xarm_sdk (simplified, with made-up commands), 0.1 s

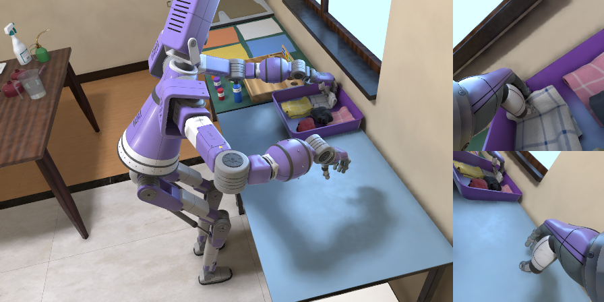R 506 -363 895, 3 1 -100, 87 50 3, 37, tips 15 21 124, 21 73 125, 4 73 125, -13 73 122. L 751 205 808, 27 0 -96, -96 1 -27, 15, tips 15 -32 125, 21 -62 126, 4 -62 125, -13 -63 122. Base. Camera 67 -1238 1876, 7 75 -66, 97 -21 -13
right.set_servo_cartesian([506.4, -362.9, 895.5, 178.2, 0.1, 119.9])
right.set_gripper_position(324)
right.move_thumb(14.7, 21.1, 124.3)
right.move_index(21.5, 72.6, 125.2)
right.move_middle(4.1, 72.8, 125.4)
right.move_ring(-13.0, 73.3, 121.8)
left.set_servo_cartesian([751.1, 204.9, 808.2, -164.5, -0.1, -90.5])
left.set_gripper_position(135)
left.move_thumb(15.0, -31.7, 124.7)
left.move_index(20.7, -62.2, 125.6)
left.move_middle(4.3, -61.8, 125.3)
left.move_ring(-12.6, -62.8, 121.7)
base.move(0.0, 0.0, 0.0)

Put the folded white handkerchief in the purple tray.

right.set_servo_cartesian([506.1, -363.0, 895.5, 178.2, 0.1, 119.9])
right.move_thumb(15.0, 21.3, 124.3)
right.move_index(21.4, 72.6, 125.2)
right.move_middle(4.2, 72.7, 125.3)
left.set_servo_cartesian([753.0, 205.5, 808.4, -162.2, 0.0, -90.5])
left.set_gripper_position(178)
left.move_thumb(15.0, -30.8, 124.7)
left.move_index(20.7, -63.2, 125.6)
left.move_middle(4.3, -62.8, 125.2)
left.move_ring(-12.6, -63.8, 121.7)
base.move(-0.2, -0.3, 0.0)
